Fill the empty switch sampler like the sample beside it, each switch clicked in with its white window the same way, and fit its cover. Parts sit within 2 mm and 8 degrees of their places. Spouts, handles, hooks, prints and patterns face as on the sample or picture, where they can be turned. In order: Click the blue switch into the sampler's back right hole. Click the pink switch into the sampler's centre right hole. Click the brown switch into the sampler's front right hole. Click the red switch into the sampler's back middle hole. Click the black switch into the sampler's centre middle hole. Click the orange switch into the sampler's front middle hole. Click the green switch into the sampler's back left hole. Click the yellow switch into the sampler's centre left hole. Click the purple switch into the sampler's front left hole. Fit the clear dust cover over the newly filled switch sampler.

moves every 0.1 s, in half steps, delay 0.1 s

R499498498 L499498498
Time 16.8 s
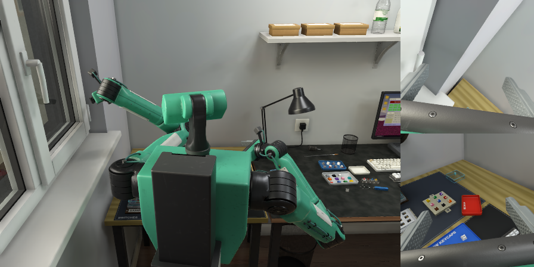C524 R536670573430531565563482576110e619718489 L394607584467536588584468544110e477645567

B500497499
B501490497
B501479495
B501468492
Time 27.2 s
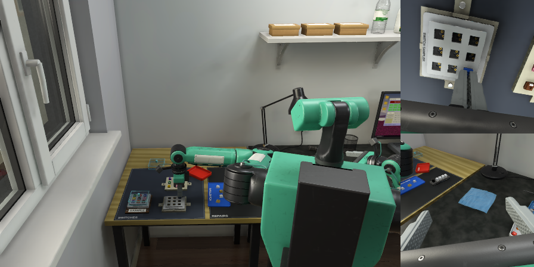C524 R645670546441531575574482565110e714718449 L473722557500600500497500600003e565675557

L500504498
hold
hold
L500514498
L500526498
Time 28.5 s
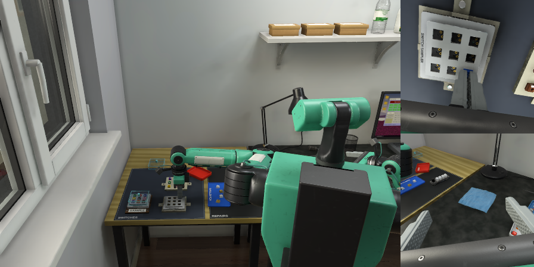C524 R645670546441531575574482565110e714718450 L473723557500600500497500600003e565676557

hold
hold
hold
L500498498500500500510
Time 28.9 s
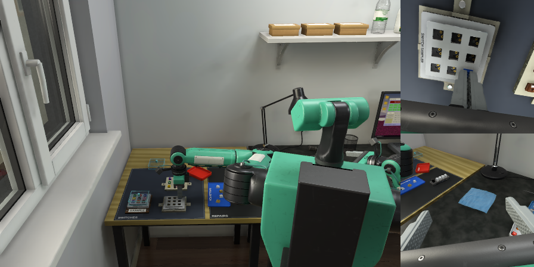C524 R645670546441531575574482565110e714718449 L473723557500600500497500600003e565676557

L500498498500500500507
hold
hold
hold
L498490500
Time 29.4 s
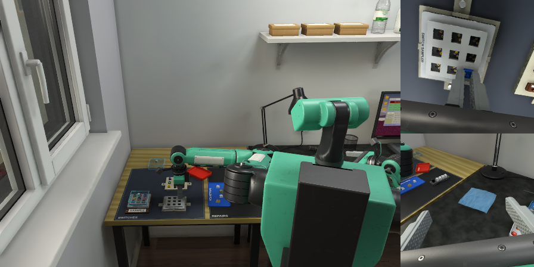C524 R645670546442531575574482565110e714718449 L473723557500600500497500600009e565676556

L498480502
L497472514
L493470532
L485478557
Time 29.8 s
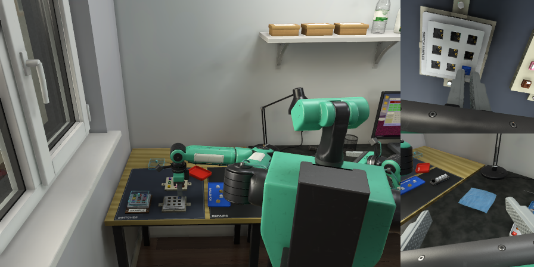C524 R645670546442531575574482565110e714718449 L473719560500600500497500600009e564672558

L481490577
L480498589
L481506585502502500500
L484520567
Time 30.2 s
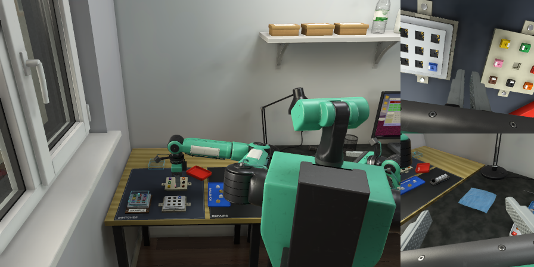C524 R645670546442531575574482565110e714718449 L469717577500600499497501600009e558669561

L490530543
L496530522
L500526504
L500522498
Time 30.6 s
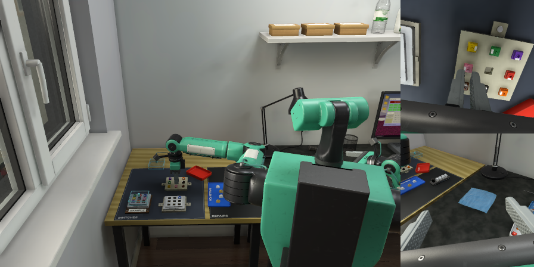C524 R645670546442531575574482565110e714718449 L467722585500600500498500600009e556671561

L500516498
hold
L500502498
hold
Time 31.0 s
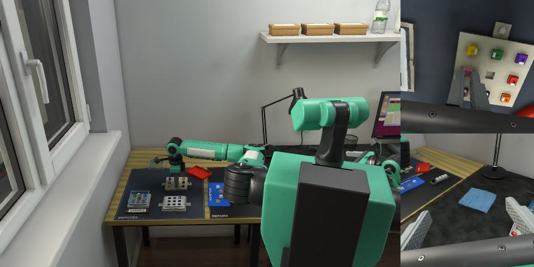C524 R645670546441531575574482565110e714718449 L467726585500600500498500600009e556673560

hold
L498500498
L496496498
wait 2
L498498498500500500497
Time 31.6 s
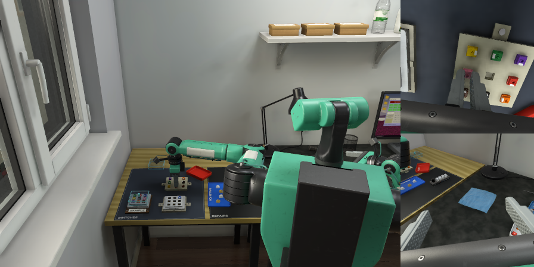C524 R645670546442531575574482565110e714718449 L466726585500600500498500600009e555672561

hold
L500498498500500500497
hold
L500496498
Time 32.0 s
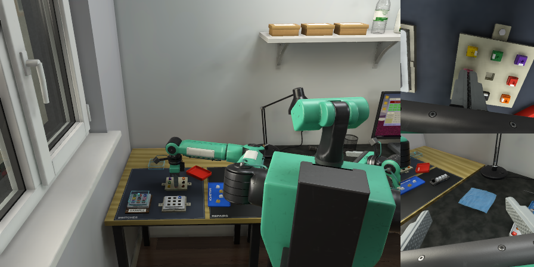C524 R645670546442531575574482565110e714718449 L466725585500600500498500600002e555672561

L500492498500500500506
L500484498
L500474498
L500466496
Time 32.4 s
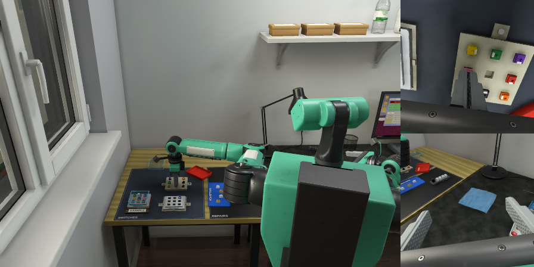C524 R645670546442531575574482565110e714718449 L466723585500600500498500600003e555672561

L502462478
L508460456
L514470427e525502492
L518484403
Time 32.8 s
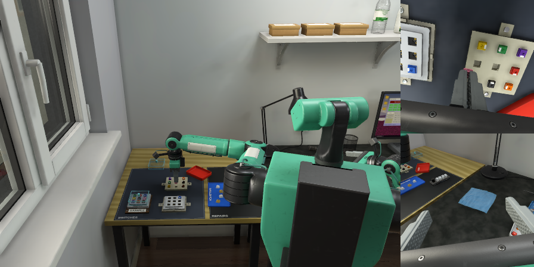C524 R645670546442531575574482565110e714718449 L468715576500600501498499600003e559669561

L519496391498498500500
L521502391
L515512415
L511518443
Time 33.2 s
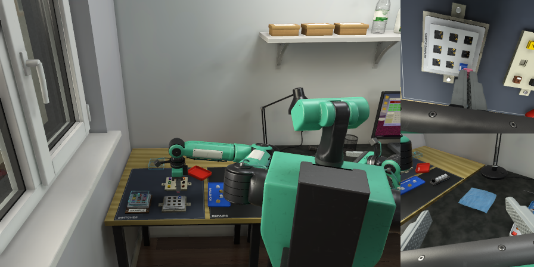C524 R645670546441531575574482565110e714718449 L472716555500600500497500600003e564672558

L505522470
L501522488
L500514496
hold
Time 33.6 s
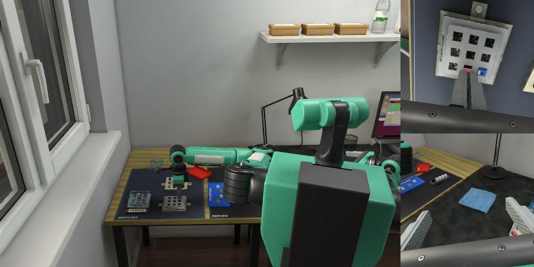C524 R645670546441531575574482565110e714718449 L473720551500600500497500600003e564674557

hold
hold
L498504500
L500510500
L500510498
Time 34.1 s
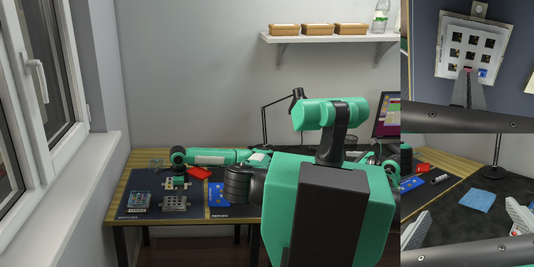C524 R645670546441531575574482565110e714718449 L473721551500600500497500600003e564675557

L500510498
L500510498
L500508498
hold
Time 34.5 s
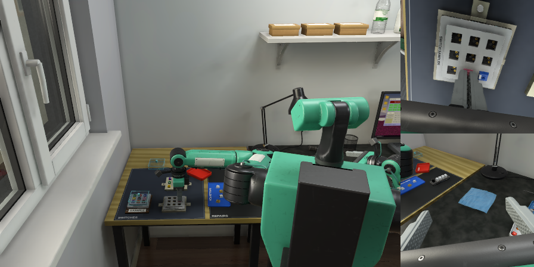C524 R645670546441531575574482565110e714718449 L473723551500600500497500600003e565676556

hold
L500512500
L500522500
L500528498
L500532498
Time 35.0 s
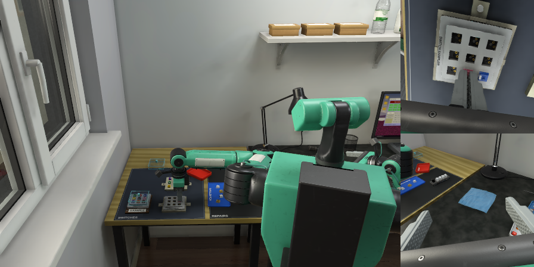C524 R645670546441531575574482565110e714718449 L473723551499600501497499600003e565676556

L500534498
hold
L500518498
L500504498
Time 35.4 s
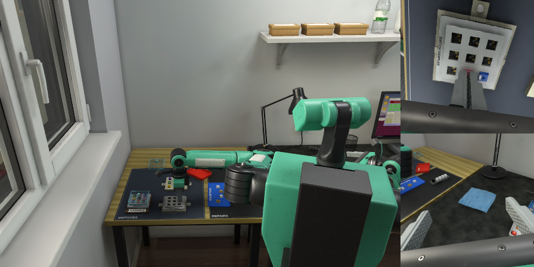C524 R646670546441530575574482565110e714718449 L473723551499600501497499600003e565677556

L500500498
hold
hold
hold
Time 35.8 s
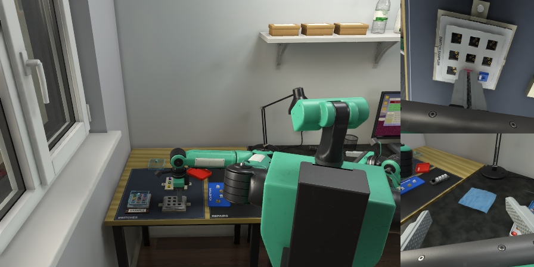C524 R645670546441531575574482565110e714718449 L473723551500600500497500600003e565676556

hold
L500498500500500500510
L500498500500500500507
hold
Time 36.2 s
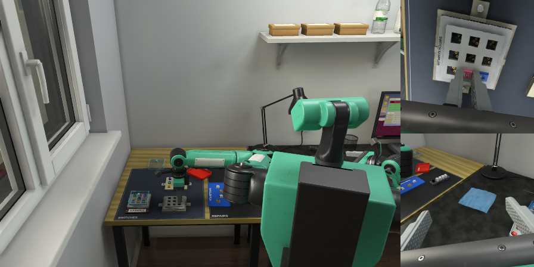C524 R645670546442531575574482565110e714718449 L473723552500600500497500600009e565676556

L498490498
L498480500500502500500
L499474508500514500500
L500474520500530500500
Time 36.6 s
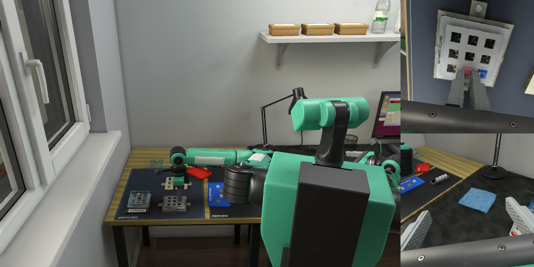C524 R645670546442531575574482565110e714718449 L473721552500600500499500600009e565675557

L501482536500552498500
L502488550500572498500
L503492558500586500500
L505494565502592500500e504480504
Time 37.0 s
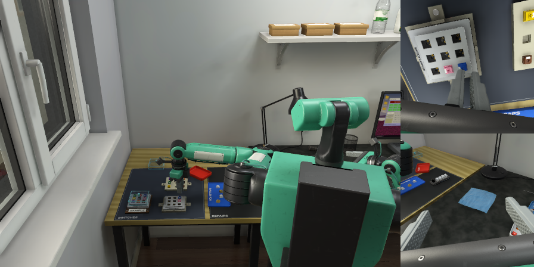C524 R645670546442531575574482565110e714718449 L473717563500600499549501587009e565675557

L504498569502594500500e499480506
L504500569500594500500
L503508562500590500500
L503512556502582498500
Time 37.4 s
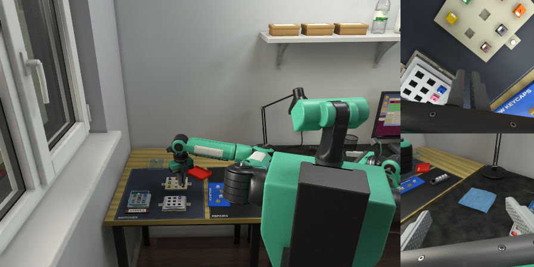C524 R645670546441531575574482565110e714718449 L474717577500600499594501535009e564674557

L503520540502562498500
L502524526502542500500
L501526512500520500500
L500524502
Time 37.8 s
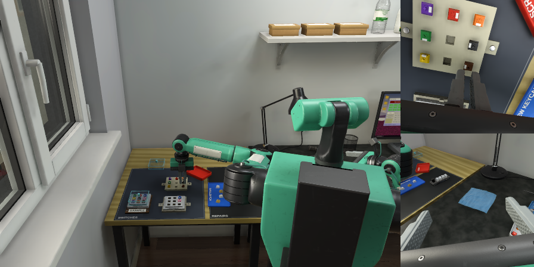C524 R645670546442531575574482565110e714718449 L475722584500600500600500503009e562676557

L500522498
L500518498
hold
hold
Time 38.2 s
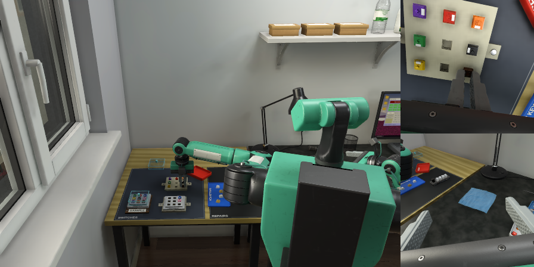C524 R645670546441531575574482565110e714718449 L475726584500600500600500502009e562679556

hold
L498500500
L498496502
L500496502
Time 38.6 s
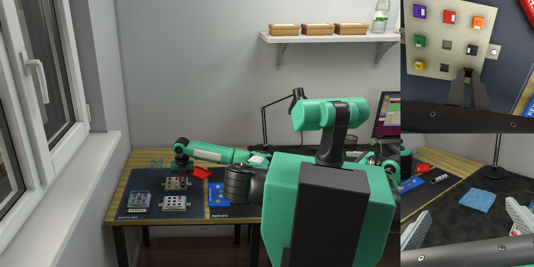C524 R645670546441531575574482565110e714718449 L475726584500600500600500502009e562679556

L500496500500500500497
L500498500
L498498500502500500497
L500492498
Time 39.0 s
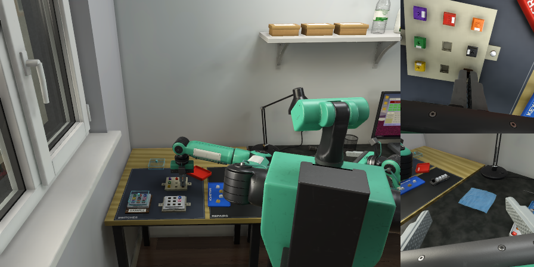C524 R645670546441531575574482565110e714718449 L475725585500600499600500502003e562678557

L500484498
L500474500500500500506
L498466496500498500500
L499464486500486500500
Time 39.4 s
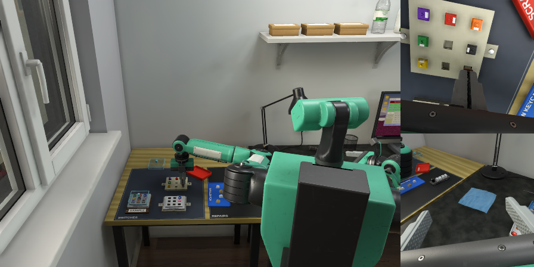C524 R645670546442531575574482565110e714718449 L475721585500600500600500502003e562676557

L498466472500470500500
L498472454498448500500
L495482435498428500500
L496490423500414500500
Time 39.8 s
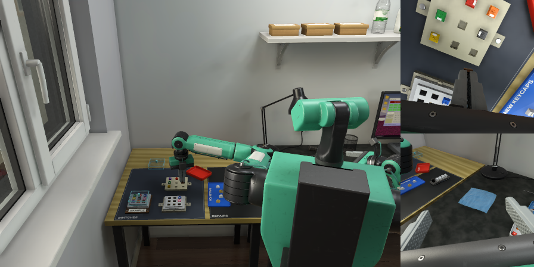C524 R645670546441531575574482565110e714718449 L474715578500600500595500531003e563673558

L495494417500406502500
L495498415500406500500
L497500417498406500500
L497504421498410500500
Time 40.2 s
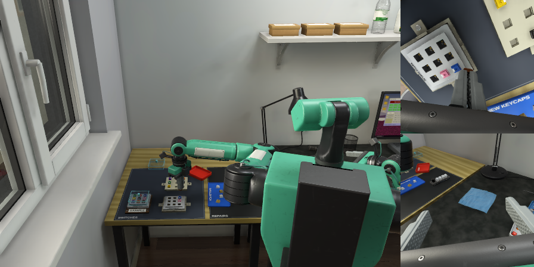C524 R645670546441531575574482565110e714718449 L474715558500600500545500589003e565670558

L496506429500420500500
L497508446500438500500
L497512464498460500500
L500518482498480500500
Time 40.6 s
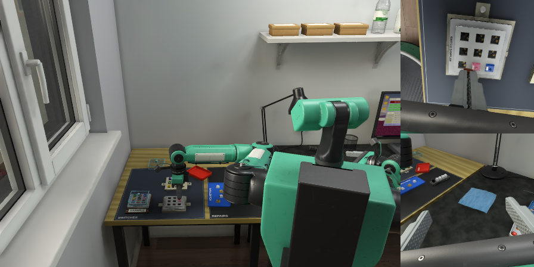C524 R645670546441531575574482565110e714718449 L473716547500600500502500600003e564669559

L499522492
L500514498
hold
hold
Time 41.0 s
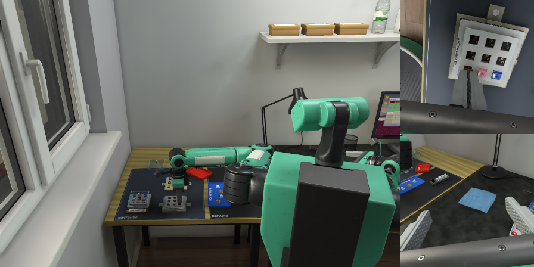C524 R645670546441531575574482565110e714718449 L473720545500600500497500600003e564671558

hold
L498504498
L498508498
L500510498
L500510498
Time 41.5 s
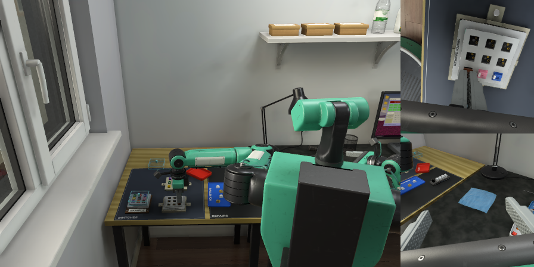C524 R645670546441531575574482565110e714718449 L473721545500600500497500600003e564671558

L500510498
L500508498
L500504498
hold
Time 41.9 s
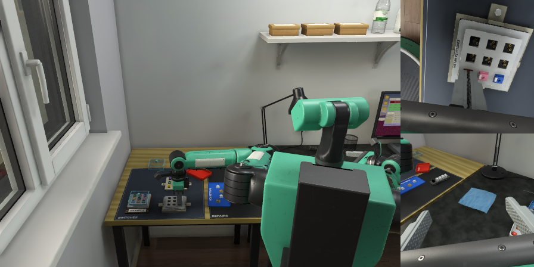C524 R645670546441531575574482565110e714718449 L473723545500600500497500600003e564673558

hold
L500512498
L500522498
L500526498
L500532498
L500534498
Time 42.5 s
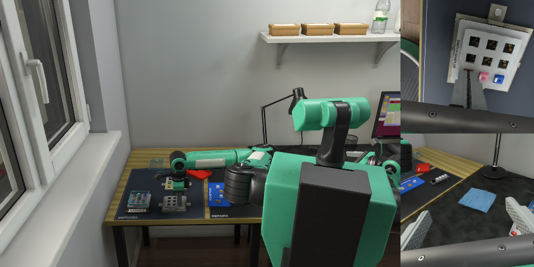C524 R645670546441531575574482565110e714718449 L473723545499600501497499600003e564673558

hold
L500518498
L500504498
L500500498
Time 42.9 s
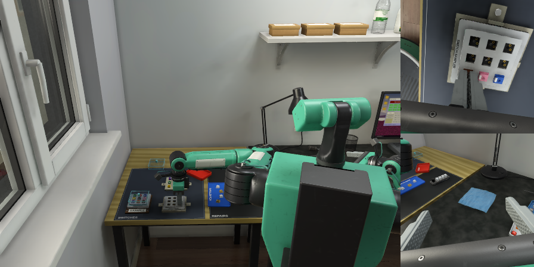C524 R645670546441531575574482565110e714718449 L473723545499600500497500600003e564673558

hold
hold
hold
hold
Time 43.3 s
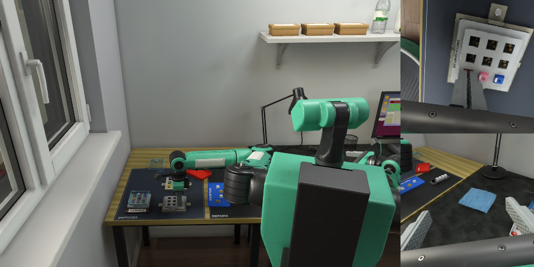C524 R645670546441531575574482565110e714718450 L473723545500600500497500600003e564673558

L500498498500500500510
L500498498500500500507
hold
hold
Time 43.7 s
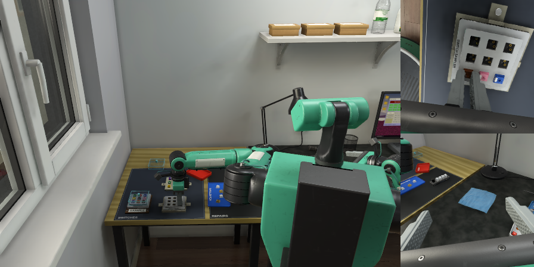C524 R645670546442531575574482565110e714718450 L473723545500600500497500600009e564673558

L498498500
L498490500
L498480502500498500500
L499474516500486500500
L495476536500470500500
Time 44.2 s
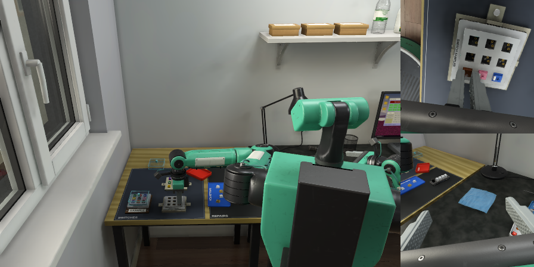C524 R645670546442531575574482565110e714718449 L473721546500600500497500600009e564671558

L490480565502448500500
L488488591502430500500
L487492609500416500500
L486496617500408500500
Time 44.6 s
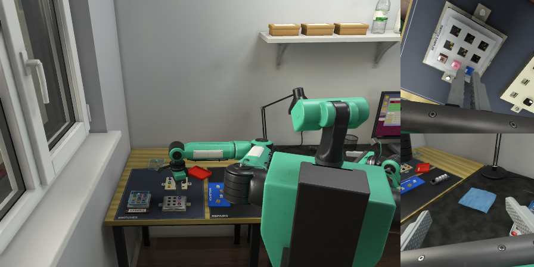C524 R645670546442531575574482565110e714718449 L471717559500600500461500592009e563665560

L484498621502404502500
L484502617502406502500
L486506613502410500500
L487510601502418500500
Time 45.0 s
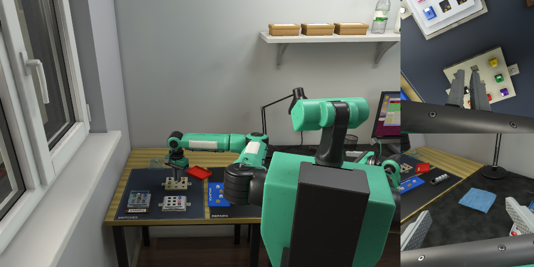C524 R645670546441531575574482565110e714718449 L468717588500600499408500539009e555658563

L489518577502438500500
L494526550502458500500
L498528524502478500500
L499524506
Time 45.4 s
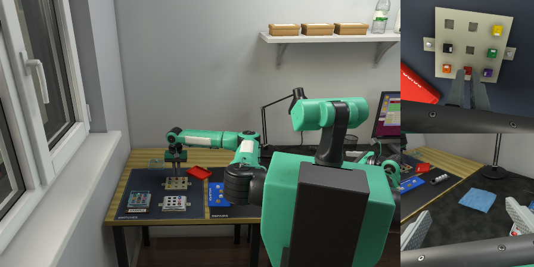C524 R645670546442531575574482565110e714718449 L466721602500600499400500501009e550659565

L500520498
L500516496
L500510498
hold
